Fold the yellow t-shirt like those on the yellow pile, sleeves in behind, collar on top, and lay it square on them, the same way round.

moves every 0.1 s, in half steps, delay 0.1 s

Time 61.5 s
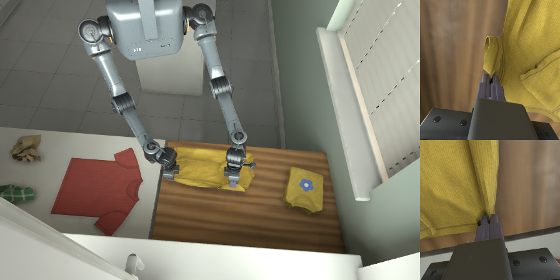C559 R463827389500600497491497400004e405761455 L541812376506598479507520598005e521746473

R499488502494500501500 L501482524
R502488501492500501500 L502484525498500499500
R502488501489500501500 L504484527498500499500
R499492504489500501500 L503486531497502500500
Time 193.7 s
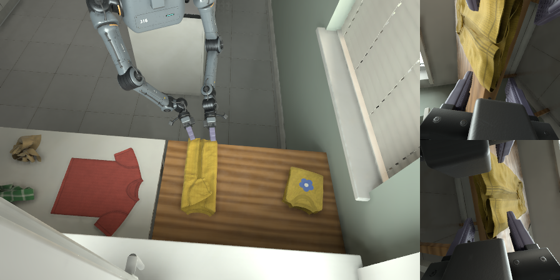C559 R489829449538538416497409458060e413742479 L517829447513541410502591542061e514766578

R498500483 L498502483
R499500489 L500500487
R501500493 L501500493
L500500497
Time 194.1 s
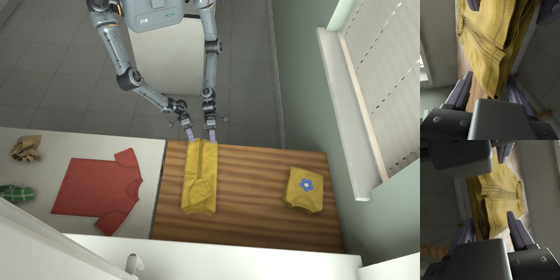C559 R489829445538538416497409458060e412742478 L517829443513541410502591542061e513766573

hold
R500500500
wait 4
R500500497
hold
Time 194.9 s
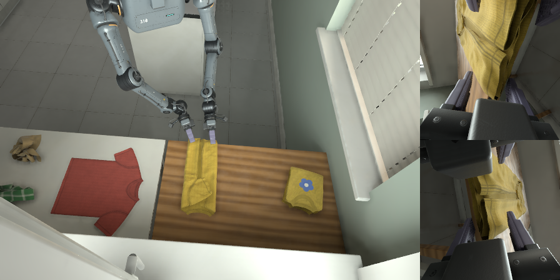C559 R489829445538538416497409458060e412742478 L517829443513541410502591542061e513766573

hold
hold
R500498503500500503492 L499500502500500500491
R501498506500500503484 L500498503500500500483
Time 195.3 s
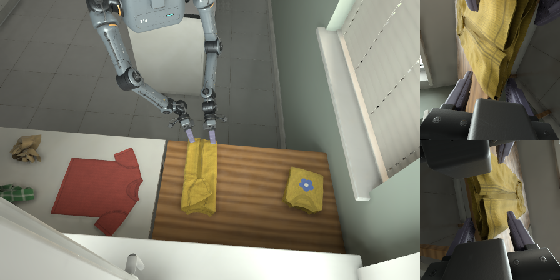C559 R489829445538538416498409458060e411742478 L517829443513541410502591542061e513766573

R501498506 L501498506
R501498506500500500476 L501498506500500500475
R501498506 L501498506
R501498506500500500475 L501498506500500500492
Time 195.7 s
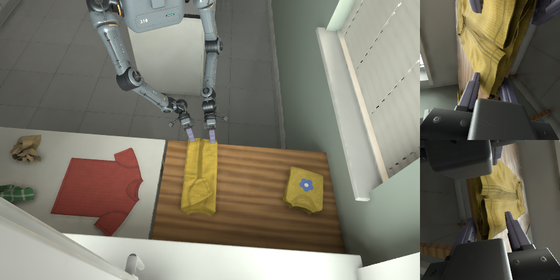C559 R489829446538539416498409458046e412742477 L517829444513541410502591542036e513766574

R501498506 L501498506
R501496506500500500490 L502498504500498500490
R501498506500500500490 L500498503500500500490
R500498503500500500493 L499498504500500500493
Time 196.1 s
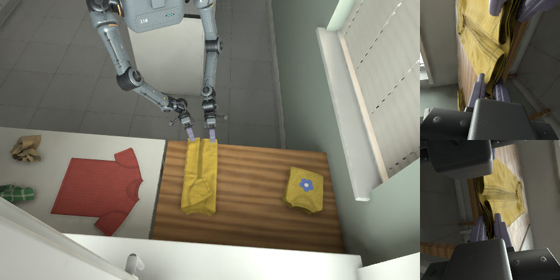C559 R489828447538539416498409458018e412742477 L517828445513541410502591542018e514766576

R500498503 L502498504
R500498503500500500491 L500498503500500500491
R500498503 L500498503
R500498503500500500492
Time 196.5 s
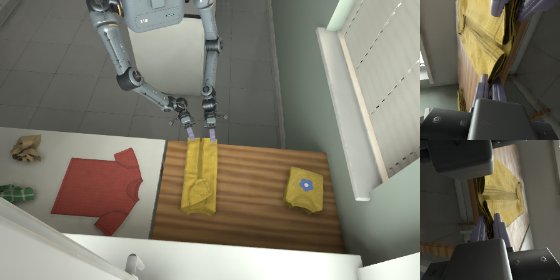C559 R489828448538539416498409458009e412741477 L517828446513541410502591542009e514766577

L500500503500500500495
R500500500500500500495 L499500502500500500495
hold
hold
